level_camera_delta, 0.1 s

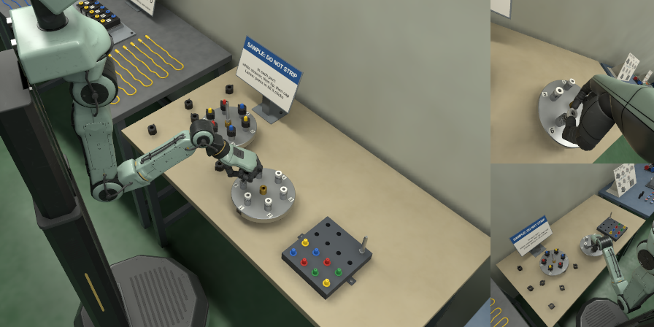R -9 1344 1108, 1 100 0, 100 -1 -3, 8, tips 23 36 129, 24 73 130, 8 53 79, -13 50 71. Base. Camera 2328, 0 75 66, 100 0 0

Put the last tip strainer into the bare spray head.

R500502500500500500492t500503499i500497499m500500500r500500500 B500500500
